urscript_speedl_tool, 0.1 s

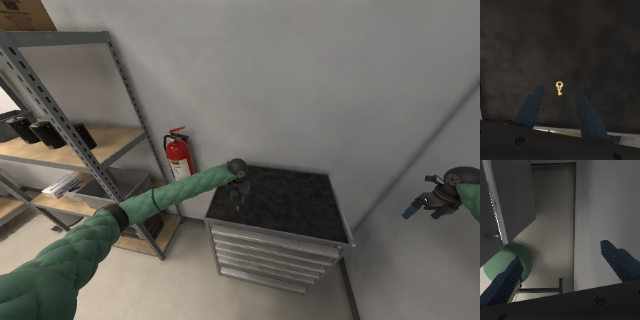R 737 587 371, 0 100 0, 100 0 0, 110. L -13 664 517, 0 100 0, 95 0 -32, 46. Base. Head 0 38. Camera 1688, 0 62 78, 100 0 0

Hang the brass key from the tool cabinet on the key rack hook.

speedl(in_tool([0.000, 0.000, 0.000, 0.00, 0.00, 0.00]), a=5) # right
rq_move(0) # right
speedl(in_tool([-0.018, 0.001, 0.055, 0.00, 0.03, -0.61]), a=5) # left
rq_move(148) # left
set_base([0.000, 0.000, 0.00])
set_head([0.00, 0.00])
